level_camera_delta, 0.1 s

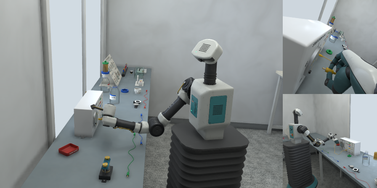R -209 785 1761, -23 91 35, 8 -34 94, 1, tips 17 35 106, 19 56 108, 7 45 62, -10 44 55, -22 42 50. Base. Camera 896, 2 32 95, 100 -5 0

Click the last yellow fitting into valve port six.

R480500501500501501499t502514493i503486491m500500500r500500500l500500500 B500500500
